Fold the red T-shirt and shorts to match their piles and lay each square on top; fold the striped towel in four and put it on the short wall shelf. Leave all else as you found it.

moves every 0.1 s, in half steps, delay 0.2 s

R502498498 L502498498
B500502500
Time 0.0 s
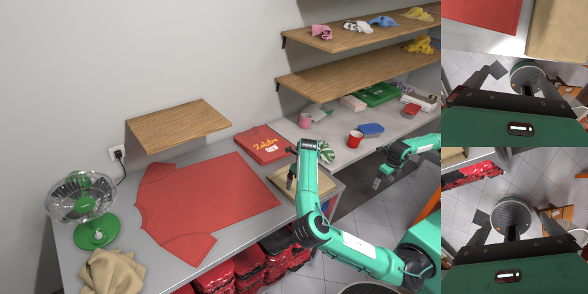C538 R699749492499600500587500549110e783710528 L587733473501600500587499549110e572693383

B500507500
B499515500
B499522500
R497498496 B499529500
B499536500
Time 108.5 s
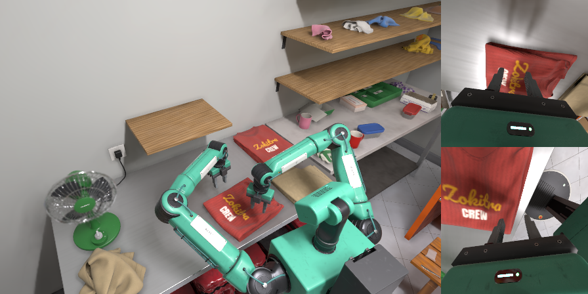C538 R539751452500600500588500452044e622676490 L496751491507600497576496564046e454696408

R488500488500538500500e486480476 L490498491
R486500488500538500500 L493500493500500498500
R488500488500538500500 L492500491500500498500
R488502490500538500500 L492500491499500496500e495502495
R488502490500538500500 L493500493
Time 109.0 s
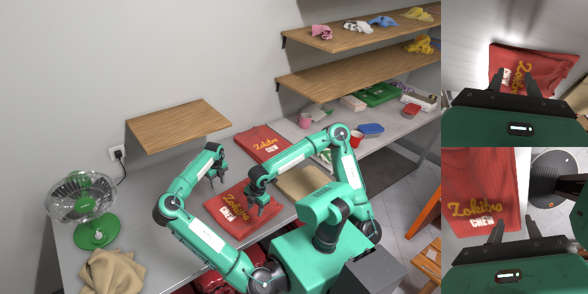C538 R535751449500600500565500424047e618671484 L493751489510599497576494564046e452697406

R486500490502538502500 L493502493500500498500
R488502488502538500500 L492502491498500498500
R488502488500540500500 L492502491497500496500
R486504490500538500500 L492502491
R486502490500538502500e485486472 L494502491500500498500
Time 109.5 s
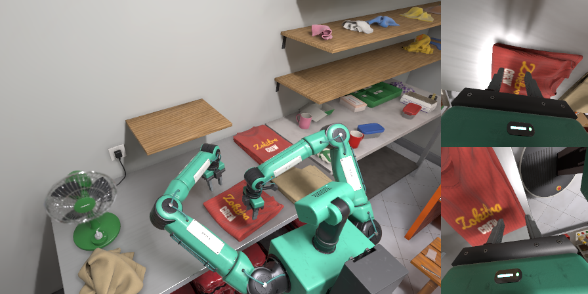C538 R531752446500600500530500405047e613666477 L490752486513599495576493564046e449698403

R488502490500538502500e485484470 L494502491500500498500
R488504490502538500500 L494502491499500496500
R486504490504538499500 L493504493
R482508491506538501500 L490510491500500498500
R480510489506538501500 L492512487499500496503
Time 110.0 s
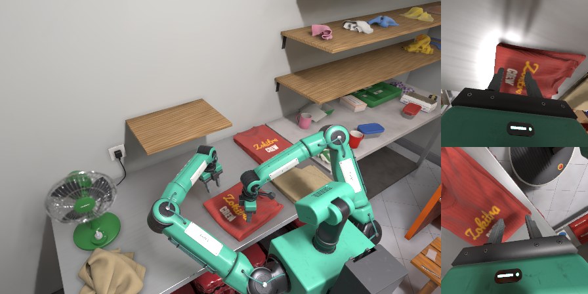C538 R527754444501600501494501400047e608662468 L487753484516599495576491564046e447700400

R480514487506538501500 L492514485499502496500
R478516487508538501500 L490514487499502496500
R480518489508536501500 L492516489499500496500
R482520491508536501503 L492518487
R484520490508538501500e466510475 L492520487500500498500
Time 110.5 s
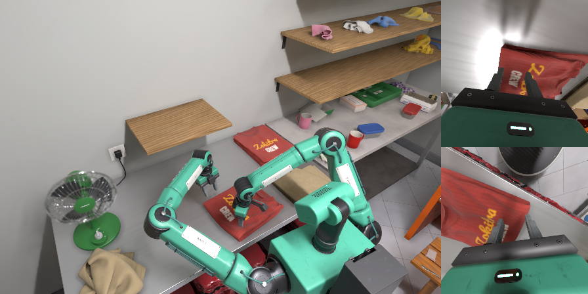C538 R520758441502600507460507409047e599659456 L484758481520598494576488564049e444704397

R485518492508538501500e467520497 L494520489499500496500
R489518494506538501500e469524511 L497518492497500496500
R493516495506534501500e473520508 L499514496497500496500
R497510496504520501500e482522525 L502508498500500498500
R502502498502508500500e490532552
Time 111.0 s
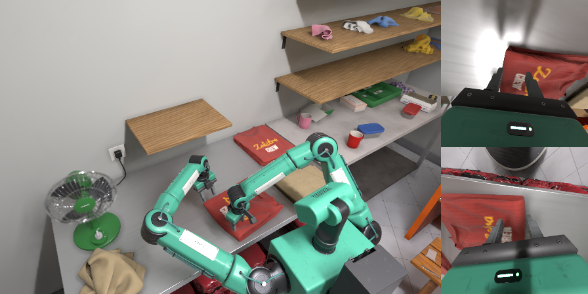C538 R516763439505599512433512427050e593662453 L482763479522597493576487564049e442707395

Re495542566
Re495548568 L502498500
Re493552566
Re490556564
R502500498e490560560
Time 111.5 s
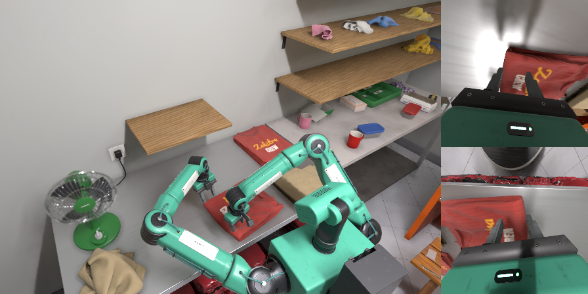C538 R516764439506599513429513431050e590673469 L482764479523597493576487564049e442707395

R502502498e488562553 L504502499
R502512500502508502500e486552537 L504512497
R502524500504512501500e484532517 L502524498500500498500
R504534497502508500500e485520505 L502536498
R504534497 L502538498
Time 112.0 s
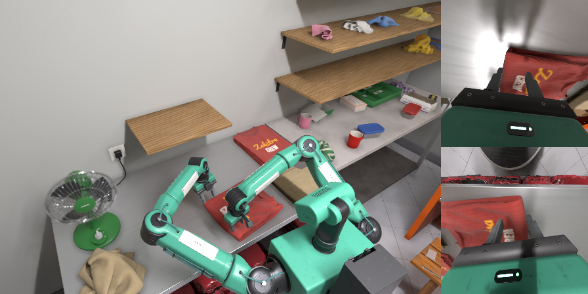C538 R516766439505599514426513434050e588685480 L482766479523597493576487564049e441708395

R504520499 L504522499
R502504500
hold
hold
R502506498 L500506498
